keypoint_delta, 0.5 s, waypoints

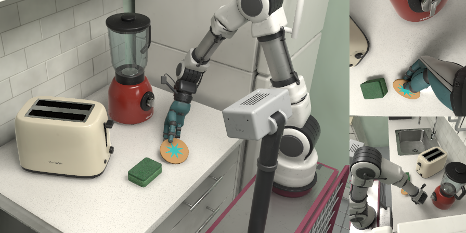R 6 890 1238, -7 40 -91, -26 88 41, 1, tips 15 39 124, 23 56 126, 6 55 125, -10 43 56. Camera 1841, 1 54 84, 100 -2 0

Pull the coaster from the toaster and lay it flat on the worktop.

R500500500504487494496513506t500491499i500510500m500509500r500499502
